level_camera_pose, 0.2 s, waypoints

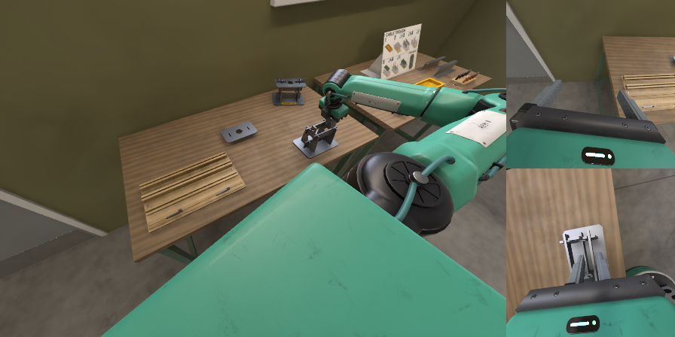R 347 491 610, 30 94 18, 48 2 -87, 22. L -598 332 76, -26 63 73, 95 5 30, 110. Base. Head -41 54. Camera 632, 0 81 59, 100 0 0
R587623402530594518548502413022 L351583269474563573595505530110 B500500500 E500500

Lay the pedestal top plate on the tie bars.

R576618404530594518549501413022 L350583269 E501500
